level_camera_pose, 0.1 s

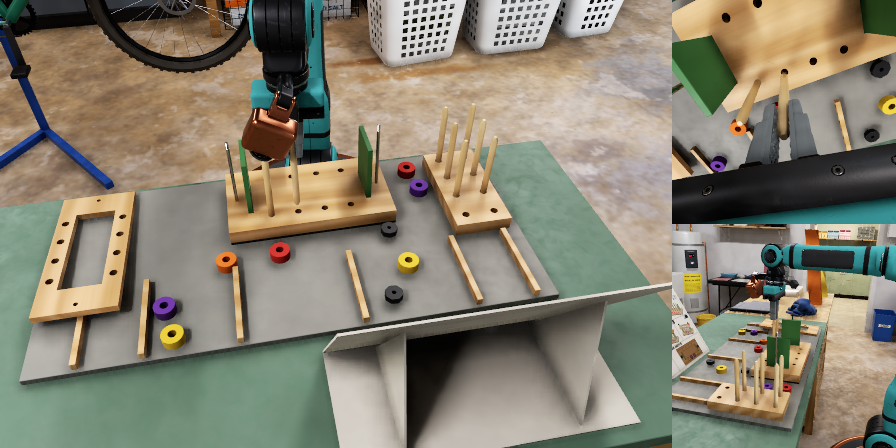R -81 562 760, 0 100 0, 100 0 4, 11. Camera 749, -1 70 72, 100 1 0
R480641440500600500600500504011

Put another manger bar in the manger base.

R480645440500600500600500504000
